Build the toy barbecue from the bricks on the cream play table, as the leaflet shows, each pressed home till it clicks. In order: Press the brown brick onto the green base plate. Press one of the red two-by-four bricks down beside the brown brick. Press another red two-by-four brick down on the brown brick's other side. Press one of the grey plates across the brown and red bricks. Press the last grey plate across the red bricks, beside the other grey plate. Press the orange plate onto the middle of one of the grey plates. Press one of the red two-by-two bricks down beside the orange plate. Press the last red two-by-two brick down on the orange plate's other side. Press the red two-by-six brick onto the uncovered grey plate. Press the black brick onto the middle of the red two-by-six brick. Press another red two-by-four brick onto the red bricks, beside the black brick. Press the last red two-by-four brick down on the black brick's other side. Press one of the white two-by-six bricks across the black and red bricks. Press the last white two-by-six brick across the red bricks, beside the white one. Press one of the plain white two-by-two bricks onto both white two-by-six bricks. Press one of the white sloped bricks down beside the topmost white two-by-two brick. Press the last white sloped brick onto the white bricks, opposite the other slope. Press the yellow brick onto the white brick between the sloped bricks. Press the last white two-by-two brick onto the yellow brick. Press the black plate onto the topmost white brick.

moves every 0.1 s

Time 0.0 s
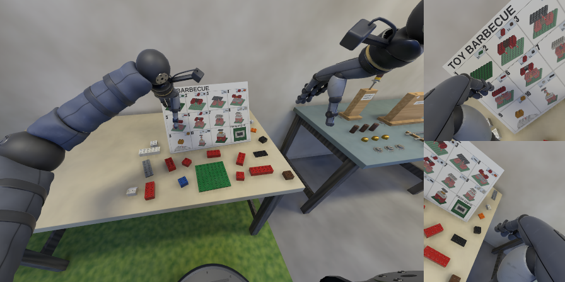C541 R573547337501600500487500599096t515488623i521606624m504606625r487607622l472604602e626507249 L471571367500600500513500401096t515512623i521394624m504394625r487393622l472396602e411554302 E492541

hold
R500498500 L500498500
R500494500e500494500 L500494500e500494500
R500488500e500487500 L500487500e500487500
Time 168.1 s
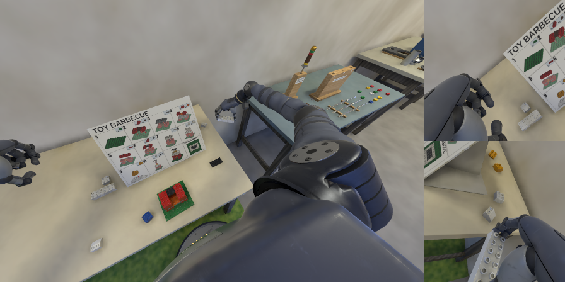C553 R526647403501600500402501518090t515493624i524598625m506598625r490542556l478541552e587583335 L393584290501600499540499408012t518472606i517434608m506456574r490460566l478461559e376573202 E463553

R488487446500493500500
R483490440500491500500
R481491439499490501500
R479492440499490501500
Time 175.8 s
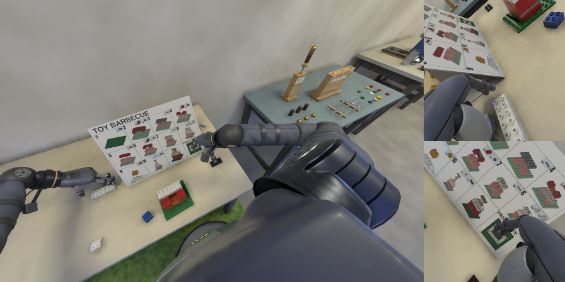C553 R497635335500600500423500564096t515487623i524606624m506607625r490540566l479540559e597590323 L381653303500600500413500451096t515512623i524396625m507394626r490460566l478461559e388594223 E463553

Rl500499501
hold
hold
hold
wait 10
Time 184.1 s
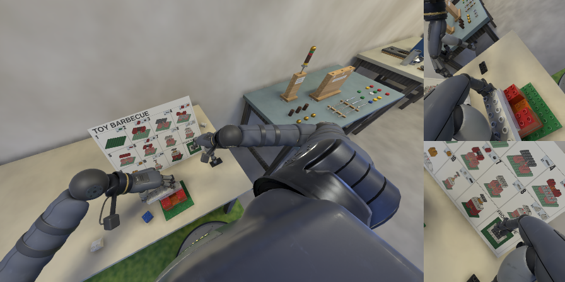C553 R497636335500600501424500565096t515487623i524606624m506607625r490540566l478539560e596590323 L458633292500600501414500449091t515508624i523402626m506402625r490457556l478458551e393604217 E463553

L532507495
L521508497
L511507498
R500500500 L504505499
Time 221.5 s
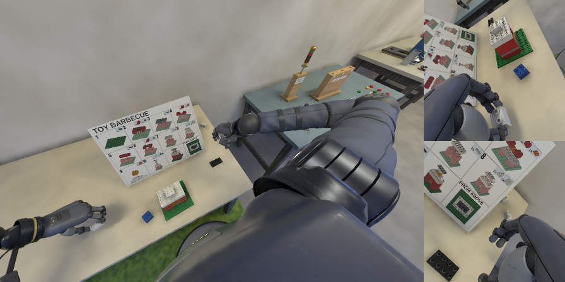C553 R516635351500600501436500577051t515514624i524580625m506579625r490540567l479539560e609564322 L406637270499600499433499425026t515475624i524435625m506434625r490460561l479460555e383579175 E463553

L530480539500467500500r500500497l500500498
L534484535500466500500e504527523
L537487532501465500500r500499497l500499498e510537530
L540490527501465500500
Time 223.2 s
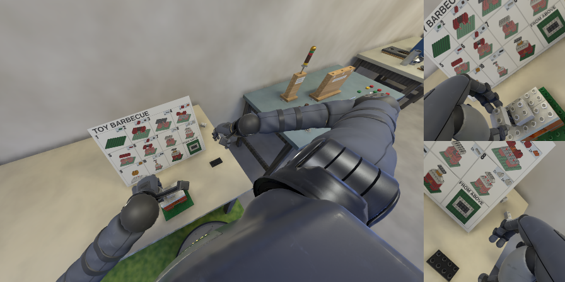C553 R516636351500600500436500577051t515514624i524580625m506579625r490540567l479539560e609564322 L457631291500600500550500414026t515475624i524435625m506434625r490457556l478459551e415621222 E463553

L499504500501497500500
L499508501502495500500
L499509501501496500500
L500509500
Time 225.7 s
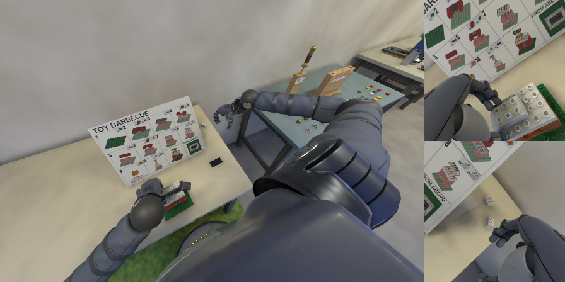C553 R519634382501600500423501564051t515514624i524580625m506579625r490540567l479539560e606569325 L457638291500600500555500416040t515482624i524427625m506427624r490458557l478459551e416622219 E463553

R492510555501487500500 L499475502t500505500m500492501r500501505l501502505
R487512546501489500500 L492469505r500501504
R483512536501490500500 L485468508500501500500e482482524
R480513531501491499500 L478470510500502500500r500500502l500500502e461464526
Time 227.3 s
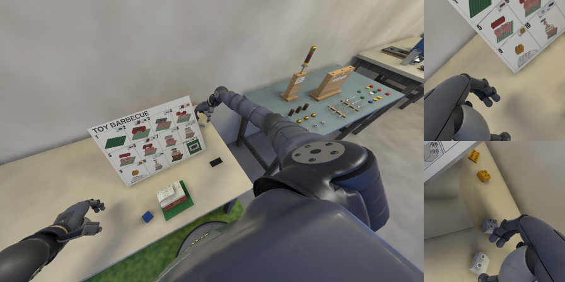C553 R491653407500600500406500535051t515514624i524580625m506580625r490540567l479539560e562595339 L409635271500600500540500408050t515486624i524421625m506421625r490459566l479461559e387585174 E463553

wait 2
R500500500
hold
R500501500t500504500i500496500m500496500
R500507500t500505500i500495500m500495500
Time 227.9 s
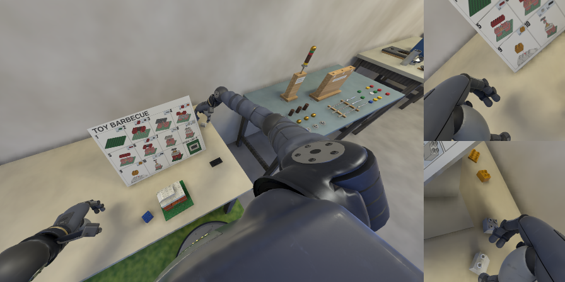C553 R491653407500600500406500535047t515516624i524578625m506577625r490540567l479539560e562595339 L408636270500600500540500408050t515486624i524421625m506421625r490459566l479461559e387585173 E463553

R501514500t500505500i500495500m500495500
R501517500t500504500i500495500m500495500
R500516499t500504500i500495500m500495500
R500512499i500495500m500495500
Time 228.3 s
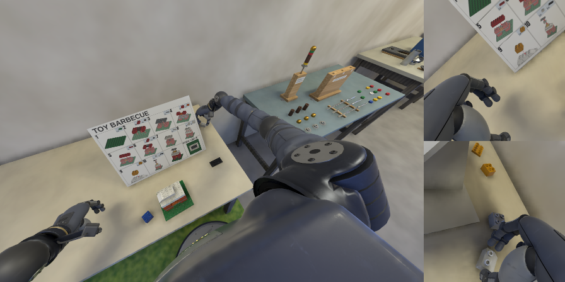C553 R491660406500600500406500535035t515521624i524571625m506571625r490540567l479539560e560597338 L408636270500600500540500408050t515486624i524421625m506421625r490459566l479461559e387585173 E463553

R501507500t500504500i500495500m500495500
Rt500504500i500495500m500495500
Rt500504500i500495500m500495500
Rt500501500i500499500m500499500
Rt501512498i499496499m500496498r500500498l500500498
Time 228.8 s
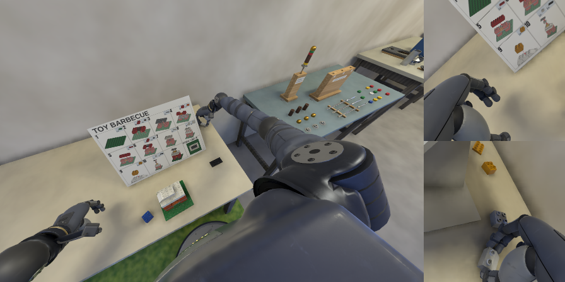C553 R491661406500600500406500535029t515523625i524567626m506566626r490540567l479539560e559598337 L408636270500600500540500408050t515486624i524421625m506421625r490459566l479461559e387585173 E463553

R500499500t502523493i499491497m500491496r500500497
R500491500t503530489i498486495m499487494r500500497l500500497
R500482500t502528490r500500497
R500474500t502528490i498484495m499485494r500500497l501501497
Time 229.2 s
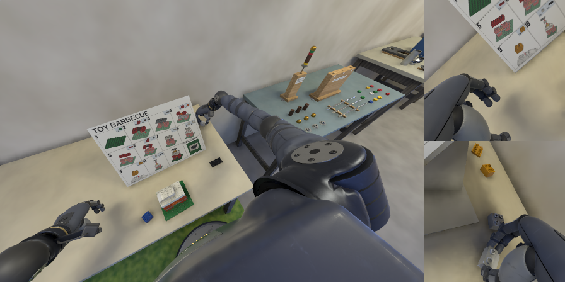C553 R491657406500600500406500535026t516526624i523567625m506566625r490540563l479539557e561597338 L408636270500600500540500408050t515486624i524421625m506421625r490459566l479461559e387585173 E463553

R500471500r500500497
R500475500r500500497l501501498
R500483500r500500497l500500498
R500490500
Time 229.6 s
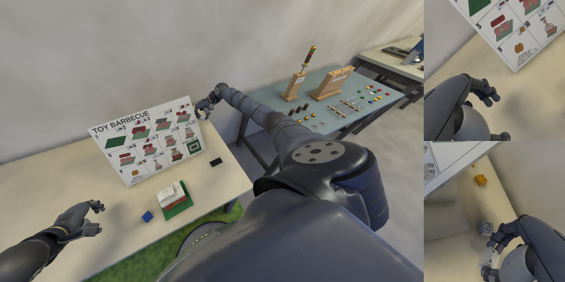C553 R491647406500600500406500535026t515526624i524566625m506566625r490540560l479541554e564593339 L408636270500600500540500408050t515486624i524421625m506421625r490459566l479461559e387585173 E463553

R500495500r500501497l500500498
R500498500
hold
Rr500501499l500501499
hold
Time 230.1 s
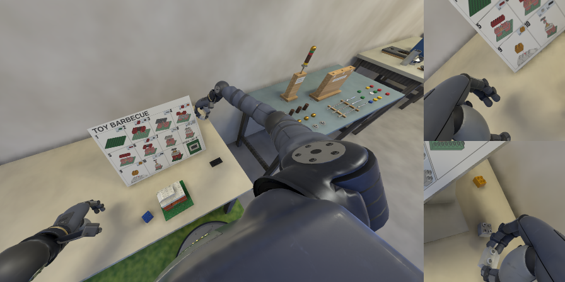C553 R491646406500600500406500535026t515526624i524566625m506566625r490541557l478541552e564593339 L408636270500600500540500408050t515486624i524421625m506421625r490459566l479461559e387585173 E463553

B500500499
Rr499502499 B500500489
B500500472
R502500501 B500500456
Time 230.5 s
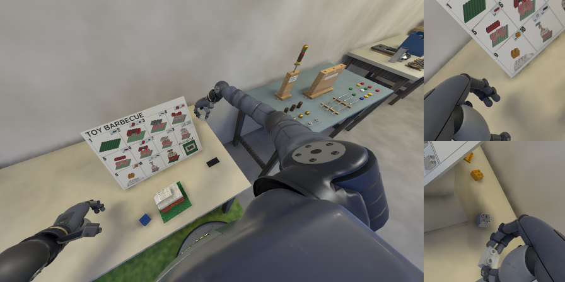C553 R492646407501600500406501535026t515526624i524566625m506566625r490543556l478542551e563593341 L409636270500600500540500408050t515486624i524421625m506421625r490459566l479461559e388585171 E463553

R503500501500501501500 B500500449
B500500453
B500500466
B498500485
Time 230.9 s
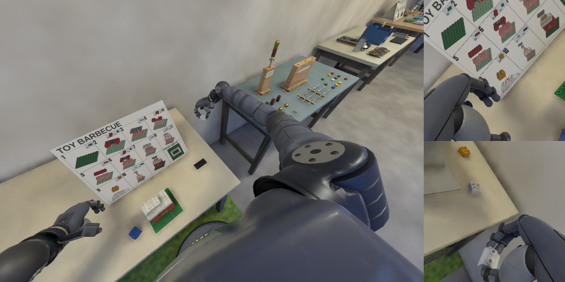C553 R492646406500600500407500536026t515526624i524566625m506566625r490543556l478542551e564593339 L408636270500600499540500408050t515486624i524421625m506421625r490459566l479461559e387585172 E463553

R497500499500499500500 B489500498
B475500502
B464500497
B462501493
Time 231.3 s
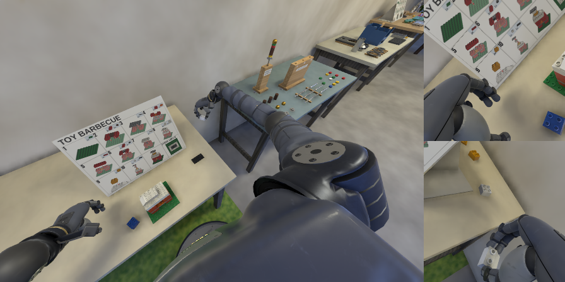C553 R492646407500600500406500535026t515526624i524566625m506566625r490543556l478542551e563593341 L408636270500600499540500408050t515486624i524421625m506421625r490459566l479461559e386585175 E463553

B470501493
B485501497
B497500508
R496503503 B501501528
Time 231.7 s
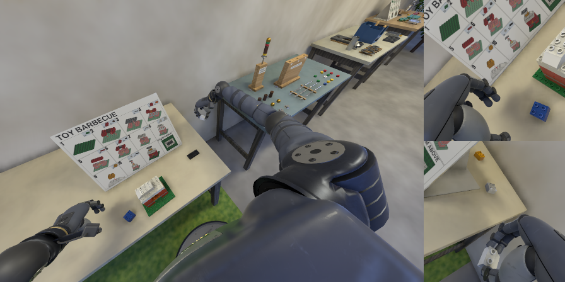C553 R492646406499600500406499535026t515526624i524566625m506566625r490543556l478542551e566593338 L408636270500600499540500408050t515486624i524421625m506421625r490459566l479461559e386585173 E463553

R497500500 L498501500 B501500546
L500499496 B500500553
L500499496 B500500548
R500500500500500499500 B500500533
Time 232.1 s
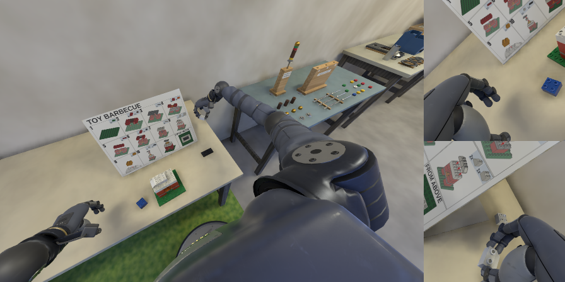C553 R491645407500600500406500535026t515526624i524566625m506566625r490543556l478542551e566593339 L408636270500600500540500408050t515486624i524421625m506421625r490459566l479461559e386584175 E463553

R501502502 L501500502
R503502502 L502500503
hold
hold
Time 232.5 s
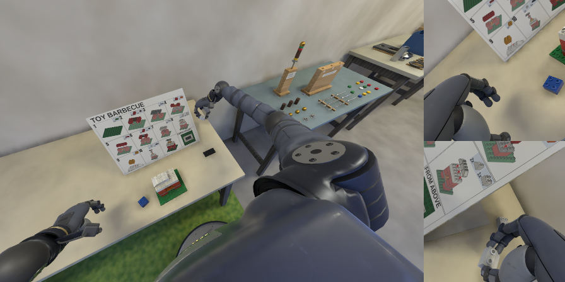C553 R491646406500600500406500535026t515526624i524566625m506566625r490543556l478542551e564593339 L408636270500600500540500408050t515486624i524421625m506421625r490459566l479461559e386585173 E463553

R499499499
hold
hold
hold
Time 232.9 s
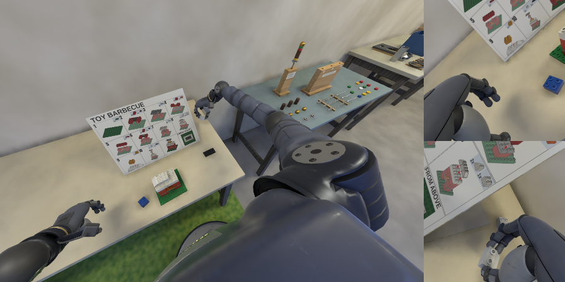C553 R491646406500600500406500535026t515526624i524566625m506566625r490543556l478542551e564593339 L408636270500600500540500408050t515486624i524421625m506421625r490459566l479461559e387585173 E463553

hold
hold
R500488499
R500473497500501500500
R501457491500503500500
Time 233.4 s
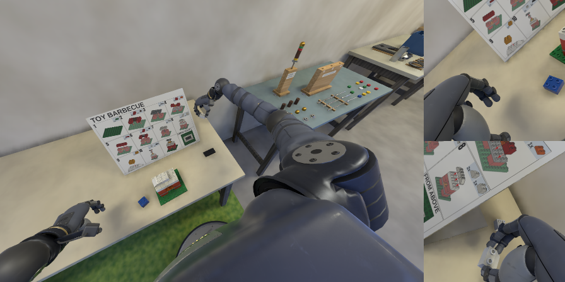C553 R491640406500600500407500536026t515526624i524566625m506566625r490543556l478542551e566591340 L408636270500600500540500408050t515486624i524421625m506421625r490459566l479461559e387585173 E463553

R502447483500504500500
R501445472500505500500
R501450463499506500500
R500459454499508500500
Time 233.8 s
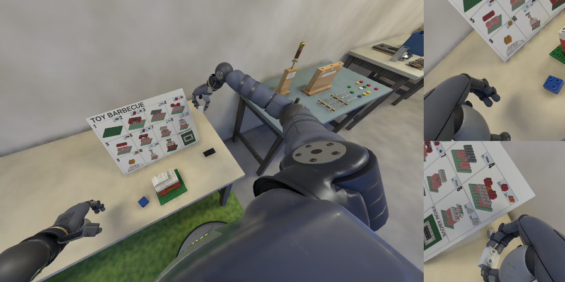C553 R492617395500600501410500543026t515526624i524566625m506566625r490543556l478542551e577585340 L408636270500600500540500408050t515486624i524421625m506421625r490459566l479461559e387585173 E463553

R499468448499509500500
R496478442499510500500
R493485440499512500500
R490493438499513500500
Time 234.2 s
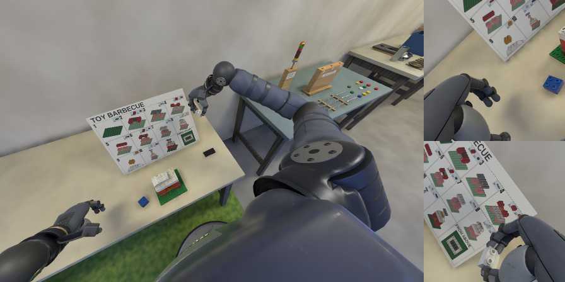C553 R490606370500600501418499557026t515526624i524566625m506566625r490543556l478542551e584581337 L408636270500600500540500408050t515486624i524421625m506421625r490459566l479461559e387585173 E463553

R488500439499513500500
R484507440499512499500
R481511441499512499500
R477516443499512500500
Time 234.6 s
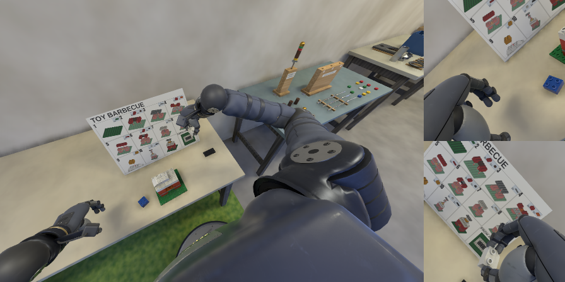C553 R484608344500600501430500572026t515526624i524566625m506566625r490543556l478542551e575590338 L408636270500600500540500408050t515486624i524421625m506421625r490459566l479461559e387585173 E463553

R474521446499512500500
R470525451499510499500t501529490m500486495
R468528456500509499500e445529487
R469530464500507500500
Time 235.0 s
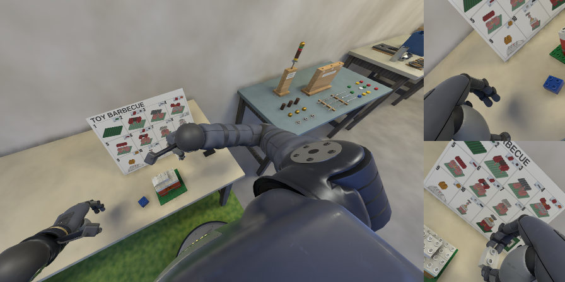C553 R471619322500600500443500582026t514526624i524566625m507567625r490543556l478542551e551604334 L408636270500600500540500408050t515486624i524421625m506421625r490459566l479461559e387585173 E463553

R473528473500505500500
R480524483500503500500
R486518491500502500500
R493511496
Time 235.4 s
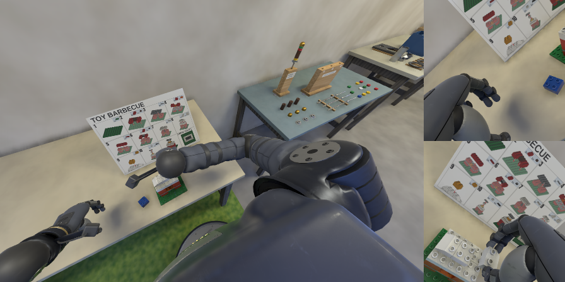C553 R461630314500600500448500586026t514526624i524566625m507567625r490543556l478542551e541611327 L408636270500600500540500408050t515486624i524421625m506421625r490459566l479461559e387585173 E463553

R498506498t504528490m499485494
R499503500
hold
hold
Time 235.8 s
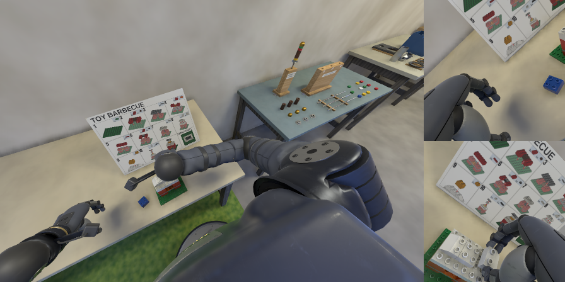C553 R461631313500600500448500586026t514526624i524566625m507567625r490543556l478542551e541612327 L408636270500600500540500408050t515486624i524421625m506421625r490459566l479461559e387585173 E463553

hold
R501503500500502500500
R502506501500504500500
R501508500500504500500t505529490
R500509500
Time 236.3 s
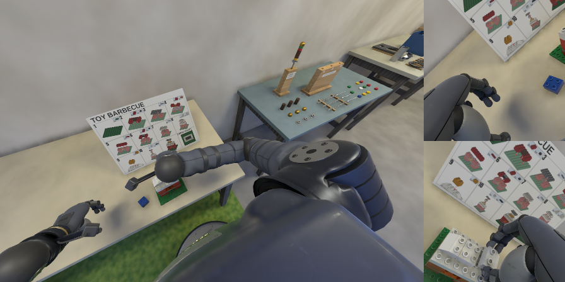C553 R461634313500600500452500588026t515526624i524566625m507566625r490543556l478542551e541613325 L408636270500600500540500408050t515486624i524421625m506421625r490459566l479461559e387585173 E463553

R499510499
R499509499
R499507499
R500505500
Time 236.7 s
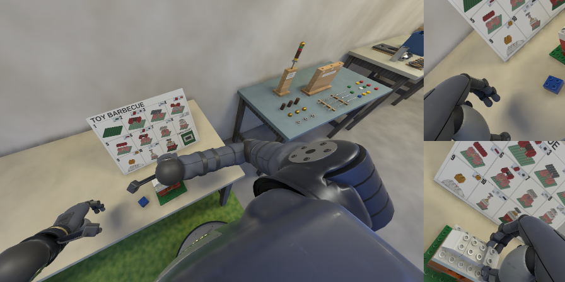C553 R461637313500600500452500588026t516525624i524566625m507566625r490543556l478542551e542614324 L408636270500600500540500408050t515486624i524421625m506421625r490459566l479461559e387585173 E463553

R500506500
R501508501
R502509501
R503510502500500499500
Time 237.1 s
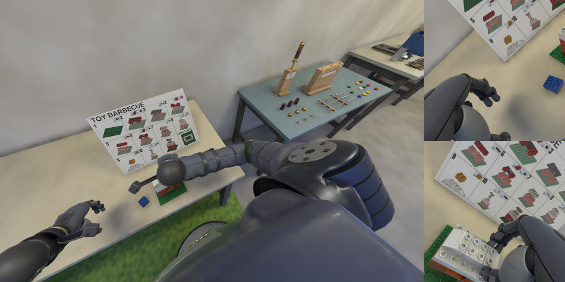C553 R460639314500600501452499588025t515525624i524566625m507566625r490543556l478542551e543614324 L408636270500600500540500408050t515486624i524421625m506421625r490459566l479461559e387585173 E463553

R504510502
R504511502e506499502
hold
R504511502
